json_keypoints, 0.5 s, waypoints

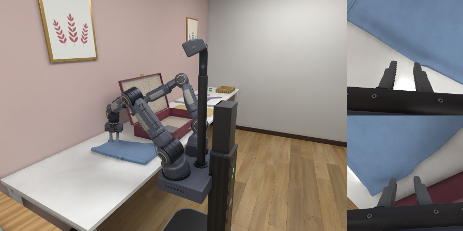R 472 -125 916, 0 0 -100, 92 -40 0, 31. L 555 111 912, 10 0 -99, -88 -47 -9, 30. Base. Camera -434 1040 1501, 47 -83 -31, -87 -49 -2
{"right": {"points": [472.2, -124.0, 1036.3, 449.1, -114.4, 916.2, 495.3, -134.8, 916.3]}, "left": {"points": [543.0, 111.4, 1031.4, 533.4, 99.7, 909.7, 577.4, 123.0, 914.3]}, "base": [0.0, 0.0, 0.000]}

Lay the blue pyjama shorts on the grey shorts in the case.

{"right": {"points": [513.7, -116.1, 962.4, 465.2, -116.3, 842.6, 561.3, -116.2, 842.3]}, "left": {"points": [520.2, 105.0, 962.5, 472.4, 104.8, 842.4, 568.5, 105.4, 842.6]}}
